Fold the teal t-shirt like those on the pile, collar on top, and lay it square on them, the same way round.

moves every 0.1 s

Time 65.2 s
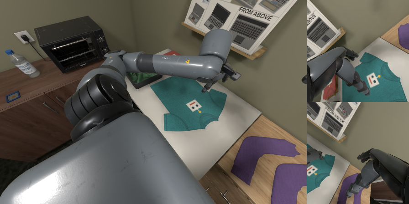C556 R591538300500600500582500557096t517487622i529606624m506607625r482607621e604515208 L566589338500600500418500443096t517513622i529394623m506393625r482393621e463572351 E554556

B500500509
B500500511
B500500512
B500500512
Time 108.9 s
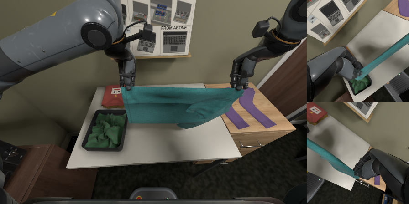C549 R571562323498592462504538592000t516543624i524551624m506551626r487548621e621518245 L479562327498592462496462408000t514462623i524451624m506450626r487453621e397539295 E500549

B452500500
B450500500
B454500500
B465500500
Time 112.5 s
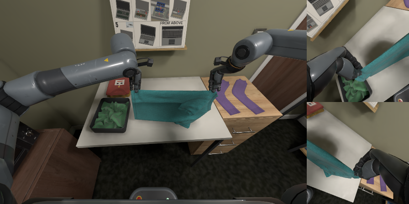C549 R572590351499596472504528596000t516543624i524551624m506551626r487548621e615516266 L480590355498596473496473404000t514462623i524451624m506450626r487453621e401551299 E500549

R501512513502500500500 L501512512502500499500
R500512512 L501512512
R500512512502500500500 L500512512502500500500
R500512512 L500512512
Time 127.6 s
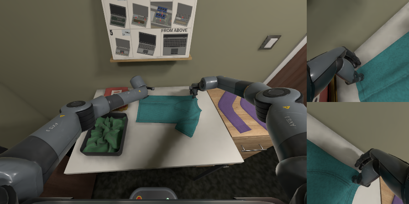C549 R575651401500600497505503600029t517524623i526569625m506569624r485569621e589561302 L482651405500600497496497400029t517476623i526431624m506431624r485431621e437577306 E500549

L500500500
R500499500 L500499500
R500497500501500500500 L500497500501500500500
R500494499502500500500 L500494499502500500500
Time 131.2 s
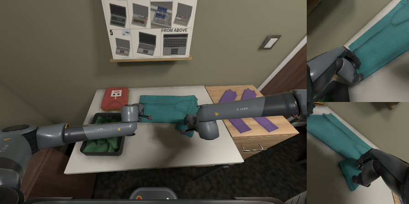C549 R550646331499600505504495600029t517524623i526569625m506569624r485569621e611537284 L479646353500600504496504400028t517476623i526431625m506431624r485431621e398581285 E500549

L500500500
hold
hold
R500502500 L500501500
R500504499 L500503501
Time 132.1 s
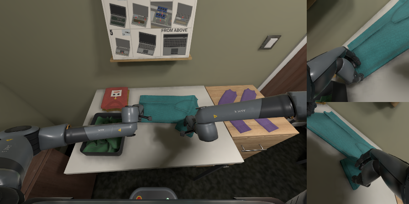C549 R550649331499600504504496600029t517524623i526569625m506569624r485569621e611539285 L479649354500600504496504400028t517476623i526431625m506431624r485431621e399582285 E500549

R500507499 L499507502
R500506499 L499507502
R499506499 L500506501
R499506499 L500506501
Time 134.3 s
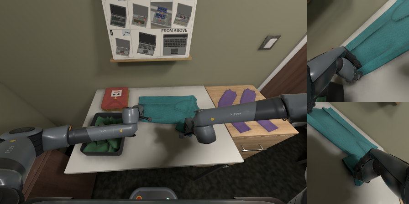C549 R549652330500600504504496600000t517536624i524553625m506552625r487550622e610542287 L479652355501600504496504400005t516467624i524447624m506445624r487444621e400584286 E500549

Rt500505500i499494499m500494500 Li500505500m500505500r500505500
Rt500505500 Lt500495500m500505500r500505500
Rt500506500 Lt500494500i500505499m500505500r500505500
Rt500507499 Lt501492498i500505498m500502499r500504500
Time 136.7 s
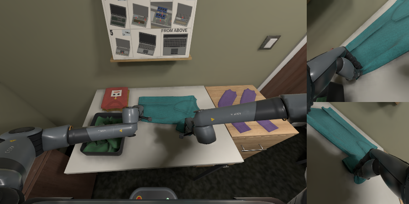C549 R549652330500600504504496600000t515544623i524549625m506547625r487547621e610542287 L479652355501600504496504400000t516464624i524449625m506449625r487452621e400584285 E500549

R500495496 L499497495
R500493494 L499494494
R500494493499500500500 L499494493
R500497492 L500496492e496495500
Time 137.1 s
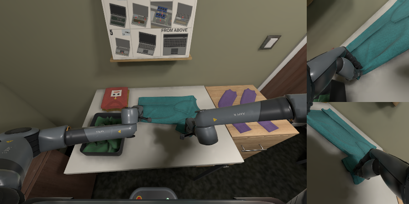C549 R549650327500600504504496600000t515544623i524549625m506547625r487547621e611540285 L479650352501600504496504400000t516464624i524449625m506450625r487452621e399583284 E500549

R500499492498500500500 L500498491499500500500e497496500
R500499491498500500500 L500499491498500500500
R499499490498500500500t501499500i500502500m500504500r500504500 L499500489498500500500
R499499488497500500500 L499499488498500500500
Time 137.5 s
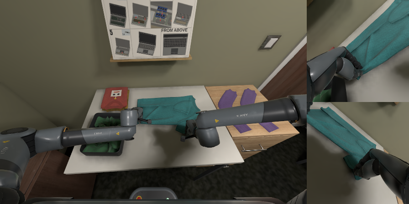C549 R549649323500600501504499600000t516544623i524551625m506548625r487548621e612540284 L478649348501600502496502400000t516464624i524449625m506450625r487452621e397582283 E500549

R499499487497500500500t501499500 L499498488
R500499487497500501500t501508498i500494498m500499499 L500499487498500500500
R500500487t502513495i499491496m500497498 L500500486
R500500487498500500500t501507498i500494498m500498499 L499500486498501501500
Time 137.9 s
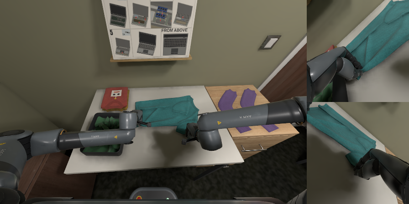C549 R549649318499600497504503600000t516544623i524552625m506550625r487551621e613539282 L478649342501600499496499400000t516464624i524449625m506450625r487452621e395582281 E500549

R500500486497500500500t501501499i500498499m500500499 L499499486
R500500487497500500500t500500499m500501500 L500499486498500500500
R499500487498500500500t500500499i500498499e500497500 L499500486
R500500487498500500500t500503499i500497499m500499500 L499500487
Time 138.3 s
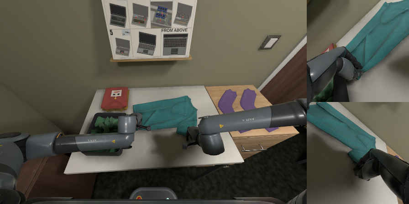C549 R549649312499600493504507600000t516542623i524553625m506551624r487551621e614538281 L478649336500600497495497400000t516464624i524449625m506450625r487452621e394582279 E500549

R500500488498500500500 L500500488499500500500
R500501488498500500500 L500500489498500500500e497497498
R500501490498500500500 L499500490e497497499
R500500492i500498499 L500500492
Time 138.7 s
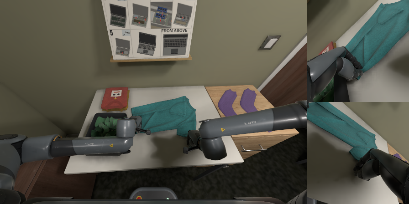C549 R549649307499600490504510599000t516542623i524553625m506551625r487551621e614538280 L478649331500600495496495400000t516464624i524449625m506450625r487452621e392582278 E500549

Rt500502499 L500500495
hold
hold
hold
R500497501501499500500
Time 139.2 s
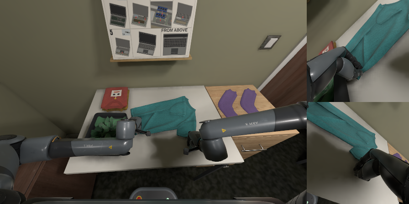C549 R549649306499600490504510599000t516542623i524553625m506551624r487551621e614538280 L477649330500600495496495400000t516464624i524449625m506450625r487452621e392582277 E500549

R500493502502499500500t500498500i500502501m500504501r500504500
R499490503503499500500t500486501i501513502m500512501r499514501 L500500500
R499489504503498500500t500476501i502519501m500522501r498518500
R500491506503498500500t500478500i502519500m500516500r498520500
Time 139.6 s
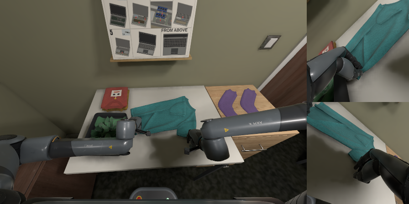C549 R549645307499600494502506600016t516530624i525564626m506562625r486563622e615536278 L478649330500600495496495400000t516464624i524449625m506450625r487452621e392582278 E500549

R500493508504498500500t500487499i501512498m500513499r499512499
R500495510503497500500i501506499
R500497512502497500500
R499498514503497500500
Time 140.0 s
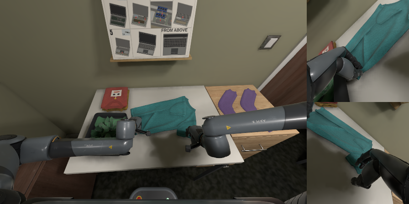C549 R549643312500600498498502600041t516518623i526576625m506575625r485575621e616535277 L478649330500600495496495400000t516464624i524449625m506450625r487452621e392582278 E500549

R499498516503497500500t501501501i500499500
R499498517502496500500
R499499518502496500500
R499499517502497500500
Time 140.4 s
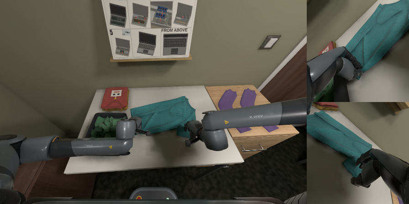C549 R548642319500600502492498600040t517519624i526575625m506575624r485575621e615534278 L478649330500600495496495400000t516464624i524449625m506450625r487452621e392582277 E500549

R499499516502497500500
R499501514
R499504512501498501500
R499505511
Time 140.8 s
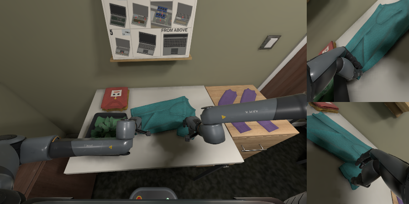C549 R548643326499600504489496599040t517519624i526575625m506575624r485575621e614534280 L478649330500600495496495400000t516464624i524449625m506450625r487452621e392582277 E500549

R499505510500498500500
R499505508
R499504506500499500500e495499507
R500502504e497499504
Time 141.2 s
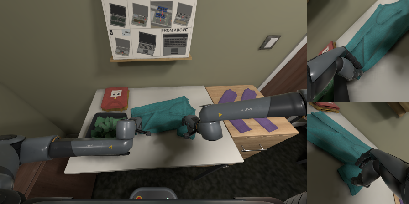C549 R548645329499600503487496599040t517519624i526575625m506575624r485575621e612535283 L477649330500600495496495400000t516464624i524449625m506450625r487452621e392582277 E500549

hold
hold
hold
R500502500
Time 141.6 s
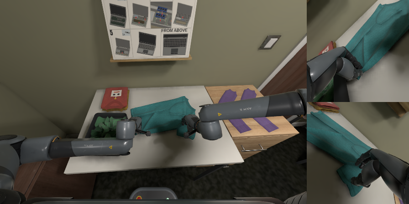C549 R548645330499600504487496599040t517519624i526575625m506575624r485575621e612535283 L478649330500600495496495400000t516464624i524449625m506450625r487452621e392582277 E500549

R500504500
R500505500
R501506500
R501507500
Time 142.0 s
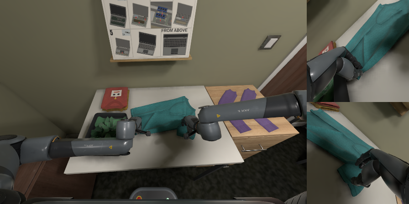C549 R548648330499600504487496599040t517519624i526575625m506575624r485575621e611537284 L478649330500600495496495400000t516464624i524449625m506450625r487452621e392582277 E500549

R501507499
R501508499
R501507500
R501507500
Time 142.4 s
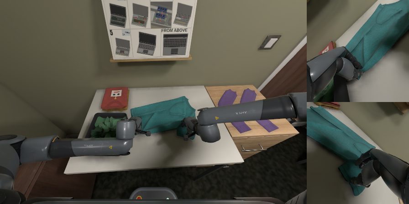C549 R548651330499600504487496599040t517519624i526575625m506575624r485575621e611539285 L478649330500600495496495400000t516464624i524449625m506450625r487452621e392582277 E500549

R501507500
R500505500
R501505500
hold
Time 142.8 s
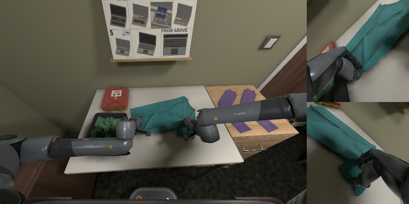C549 R548652330499600503487496599040t517519624i526575625m506575624r485575621e611540286 L478649331500600495496495400000t516464624i524449625m506450625r487452621e392582278 E500549

hold
hold
Rt500505500i499494500m500495500r500495500
hold
Ri499494500m500495500r500495500
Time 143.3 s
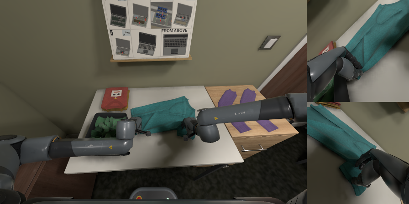C549 R548652330499600503487497599034t516520624i526570625m506571625r485571621e611540286 L478649330500600495496495400000t516464624i524449625m506450625r487452621e392582278 E500549

Rt500505500i499494500m500495500r500495500
Rt501506500i499494500m500495500r500495500
Rt501501500i499493500m500495500r500495500
Ri499493500m500495500r500495500
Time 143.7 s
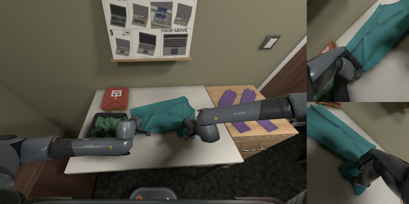C549 R548652330499600503487497599027t516521624i525562625m506565625r486565621e611540286 L478649330500600495496495400000t516464624i524449625m506450625r487452621e392582278 E500549

Ri499493500m500495500r500495500
Ri499493499m500495500r500495500
Ri499492499m500495500r500495500
Ri499493500m500495500r500495500
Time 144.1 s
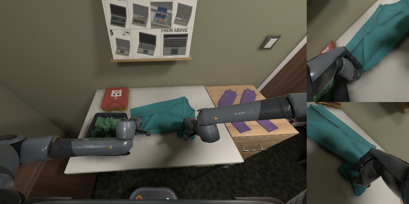C549 R548652330499600503487497599020t517520624i524554625m506559625r486559621e611540286 L478649330500600495496495400000t516464624i524449625m506450625r487452621e392582278 E500549

Ri499494500m500495500r500495500
Ri499494499m500495500r500495500
Rm500494500r500495500
Rm500494500r500494500
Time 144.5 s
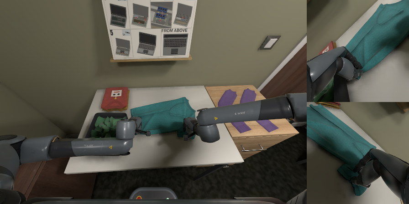C549 R548652330499600503487497599014t517520624i524548624m506553625r487553621e611540286 L478649330500600495496495400000t516464624i524449625m506450625r487452621e392582278 E500549

Rm500494500r501494500
Rt501512498i500498499m500498498
Rt502527494i499490496m500495497
Rt504538487i499484492m500492495
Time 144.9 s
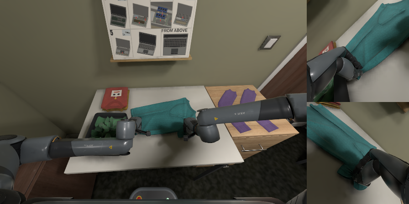C549 R548653330499600503487497599000t517532622i523545623m506548623r487548621e611540286 L478649330500600495496495400000t516464624i524449625m506450625r487452621e392582278 E500549

Rt504533486i499484491m500491495
Rt504528487i499484491m500490495
hold
Rt505528487m500489495
hold
Rt505529487
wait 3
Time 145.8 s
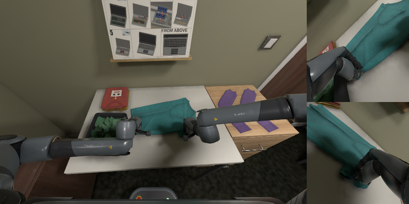C549 R548653330499600504487496599000t516537621i523544623m506548624r487547621e611541285 L478649330500600495496495400000t516464624i524449625m506450625r487452621e392582278 E500549

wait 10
R501501498
R501498497 L501500500500499500500
R501495496499501500500t505529486
R501493495 L501500499500499500500
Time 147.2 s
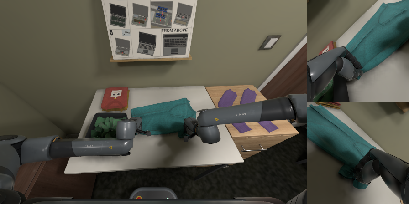C549 R549652328499600503487497599000t516537621i523544623m506548624r487547621e611540284 L478649330500600495496495400000t516464624i524449625m506450625r487452621e392582277 E500549

R501494495499501500500 L501500498500499500500
R501496494499501500500 L501500498500498500500
R501497492498501499500 L501500499
R502498492498501499500 L501500499500499500500
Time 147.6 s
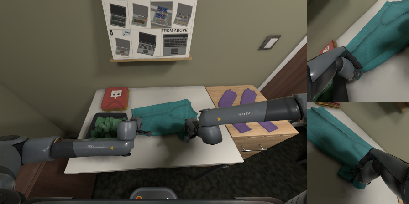C549 R549650326500600501489499599000t516537621i523544623m506548624r487547621e612538283 L478649330500600495499495400000t516464624i524449625m506450625r487452621e393583278 E500549

R502499491498501500500 L501500499500498500500
R502499490498501500500 L501500498
R503499489498501500500 L501500499500498500500
R503499489498501500500 L502500499
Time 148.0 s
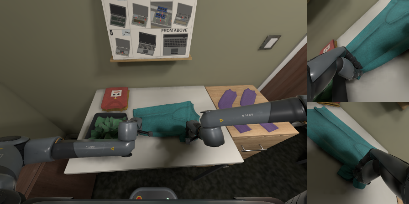C549 R550649322500600499490501600000t516537621i523544623m506548624r487547621e613537281 L479649329500600495501495400000t516464624i524449625m506450625r487452621e394584278 E500549

R503500488498501500500 L502500499500498500500
R503500488498501500500 L501500498
R504500489498501499500 L501500499500499500500
R503500489498501499500 L501500499500498500500
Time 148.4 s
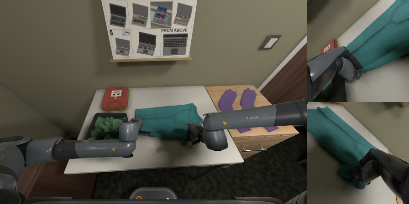C549 R551649316500600496492504600000t516537621i523544623m506548624r487547621e615537279 L479649329501600495503495400000t516464624i524449625m506450625r487452621e394585278 E500549

R502500489499501500500
R503500490499501500500e502496497 L500500499500499500500
R503500491499501500500 L501500499500499500500
R502500494499501500500
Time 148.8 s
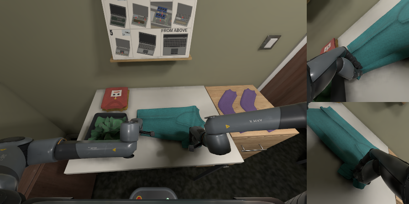C549 R552649312500600494493506600000t516537621i523544623m506548624r487547621e616536277 L480649328501600495506495400000t516464624i524449625m506450625r487452621e395586278 E500549

R501500496
hold
hold
hold
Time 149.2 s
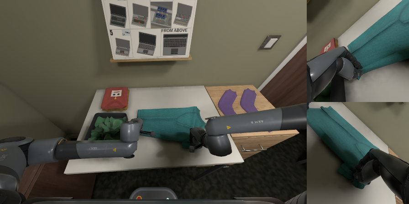C549 R553649311500600493494507600000t516537621i523544623m506548624r487547621e616536277 L480649328501600495506495400000t516464624i524449625m506450625r487452621e395586278 E500549

R500496502 L500498500
R500492504499500500500 L500497500499500500500
R500490505 L499497500
R500490506499500500500 L499497500499500500500
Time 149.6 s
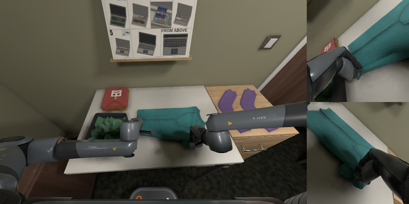C549 R553646313500600492494508600000t516537621i523544623m506548624r487547621e616534276 L480648328501600494506494400000t516464624i524449625m506450625r487452621e395585278 E500549

R500488507498500500500 L500496501499500500500
R500487508498501500500 L500496501498501500500
R500486509498501500500 L500496501
R500486510498500500500 L499495502499500500500
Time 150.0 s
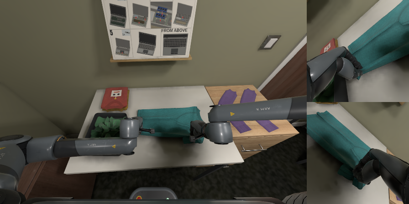C549 R553640316500599489495511599000t516537621i523544623m506548624r487547621e616530274 L480646329501600492505492400000t516464624i524449625m506450625r487452621e395584279 E500549

R500486511498500500500 L499495502499500500500
R500487512498501500500 L499495502498501500500
R500487513498501500500 L500495502498501500500
R499486514498500500500 L500495503497501500500
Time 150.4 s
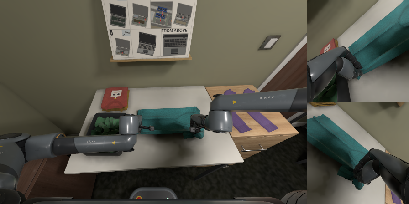C549 R553634322500599486496514599000t516537621i523544623m506548624r487547621e616526274 L480644329501599489504489401000t516464624i524449625m506450625r487452621e394583279 E500549

R499486515498500500500 L500494504497501500500
R499486516497501500500 L500494505496500500500
R499487518497501500500 L500494505496500500500
R499489518498501500500 L499495506496501500500
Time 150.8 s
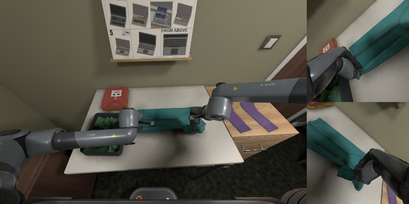C549 R552629329500598482497518598000t516537621i523544623m506548624r487547621e614524275 L480641331501599484503484401000t516464624i524449625m506450625r487452621e395581281 E500549

R499491519498501500500e493494508 L499496506496501500500
R499494518497500500500 L500497506496501500500e501493507
R499498519497500500500 L500498507496500500500
R500502520497500500500 L500500507496500500500
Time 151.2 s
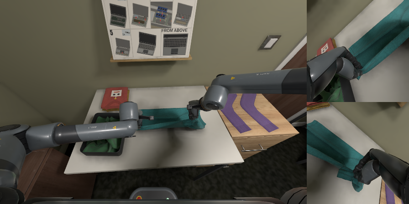C549 R552627337500598478497522598000t516537621i523544623m506548624r487547621e611522279 L479640334501597477503477403000t516463624i524449625m506450625r487452621e396579284 E500549

R500506520496500500500 L500502508496500500500
R499509519496500500500 L500502508497500500500
R499511518497500500500 L499503507497500500500
R499512517497500500500 L499503507496500500500
